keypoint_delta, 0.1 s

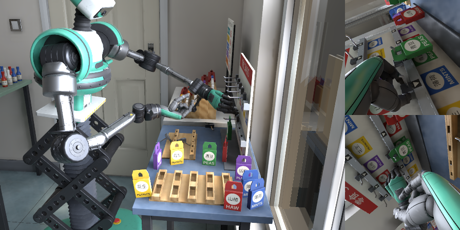R 70 380 1270, 69 -57 45, 64 77 0, 8, tips 15 30 125, 15 63 125, 6 44 74, -10 40 66, -22 39 60. L 276 447 1316, 93 34 -12, 11 3 99, 7, tips 15 -31 124, 15 -61 126, 7 -45 62, -11 -43 56, -22 -42 51. Base. Camera 583, 0 33 94, 100 0 0

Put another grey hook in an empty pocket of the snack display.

R517484484458491531470493533t500500500i500500500m500500500r500500500l500500500 L501500500500501504499501495t500500500i500499500m500500500r500500500l500500500 B500500500
